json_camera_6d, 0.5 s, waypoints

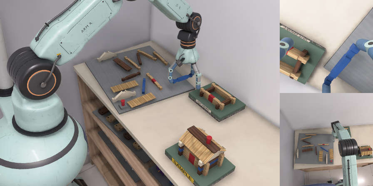R 199 -58 1239, 6 85 52, -51 -42 75, 118, tips 0 -71 147, 57 32 146, -56 32 146. Base. Camera 828, 0 -78 -63
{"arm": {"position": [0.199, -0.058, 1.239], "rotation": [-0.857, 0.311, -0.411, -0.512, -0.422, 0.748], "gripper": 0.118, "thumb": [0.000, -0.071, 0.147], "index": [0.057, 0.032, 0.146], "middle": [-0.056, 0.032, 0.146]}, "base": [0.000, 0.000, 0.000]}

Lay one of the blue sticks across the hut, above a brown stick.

{"arm": {"position": [0.305, -0.041, 1.232], "rotation": [-0.833, 0.335, -0.440, -0.549, -0.412, 0.727], "gripper": 0.103, "thumb": [0.000, -0.071, 0.147], "index": [0.040, 0.030, 0.147], "middle": [-0.039, 0.029, 0.147]}, "base": [-0.001, 0.000, 0.000]}
